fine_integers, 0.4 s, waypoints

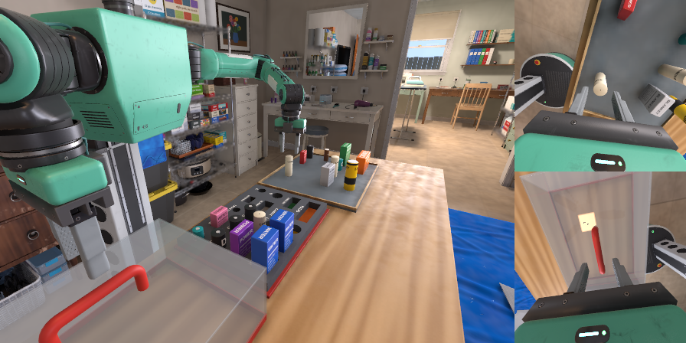R 364 -460 409, 0 1 -100, -97 25 0, 46. L 458 305 308, 0 0 -100, 100 -8 0, 46. Camera 627 -613 608, -29 88 -39, 95 31 -1
36441,-46043,40900,-19239,24766,35,4602,45814,30531,30750,-23058,-21323,-9,4628

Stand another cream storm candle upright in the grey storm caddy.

36447,-46044,40899,-19240,24767,33,4602,45865,30411,26410,-23149,-21218,-1,4628
